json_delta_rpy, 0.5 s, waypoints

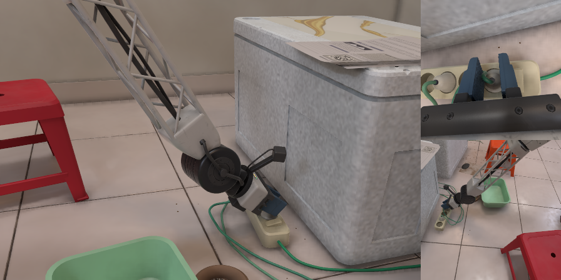R 782 -834 74, 59 -53 -61, -72 -69 -10, 23. Camera 31 -1067 548, 82 42 -39, 47 -88 2

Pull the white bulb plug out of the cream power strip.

{"arm": {"position": {"x": 12.0, "y": 13.2, "z": 0.4}, "rotation": {"roll": -9.3, "pitch": 9.6, "yaw": -1.0}, "grip": 0.00}}
